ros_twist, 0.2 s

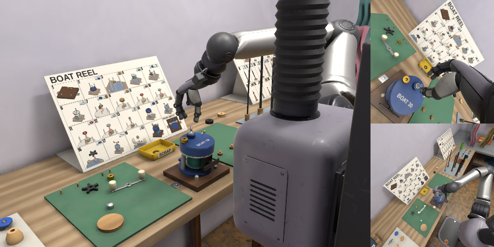R 399 -125 161, 0 0 -100, 100 7 0, 31, tips 12 18 105, 20 62 105, 5 61 105, -8 34 55. Base. Camera -158 409 429, 69 -64 -35, -69 -72 -5

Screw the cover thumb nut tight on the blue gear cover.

twist: {linear: {x: 0.000, y: 0.000, z: 0.000}, angular: {x: 0.00, y: 0.00, z: 0.00}}
gripper: {position: 0.033}
thumb: {thumb_x: 0.000, thumb_y: -0.010, thumb_z: 0.002}
index: {index_x: -0.001, index_y: 0.005, index_z: 0.000}
middle: {middle_x: 0.000, middle_y: 0.000, middle_z: 0.000}
ring: {ring_x: 0.000, ring_y: 0.000, ring_z: 0.000}
cmd_vel: {linear: {x: 0.000, y: 0.000}, angular: {z: 0.00}}
